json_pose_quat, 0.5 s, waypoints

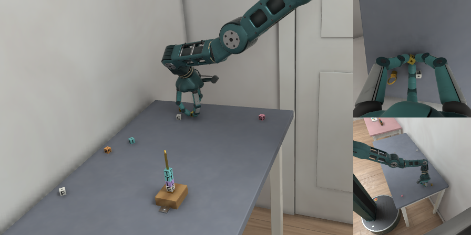R 600 -18 19, 0 0 -100, -9 100 0, 15, tips 0 -16 152, 14 8 152, -14 8 152. Camera -310 957 644, 64 -63 -43, -73 -67 -12
{"arm": {"position": [0.600, -0.018, 0.019], "rotation": [0.001, -0.044, 0.999, -0.001], "gripper": 0.015, "thumb": [0.000, -0.016, 0.152], "index": [0.014, 0.008, 0.152], "middle": [-0.014, 0.008, 0.152]}}

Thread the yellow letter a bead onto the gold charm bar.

{"arm": {"position": [0.585, 0.004, 0.054], "rotation": [0.000, -0.088, 0.996, 0.000], "gripper": 0.000, "thumb": [0.000, -0.012, 0.150], "index": [0.008, 0.005, 0.149], "middle": [-0.007, 0.004, 0.149]}}
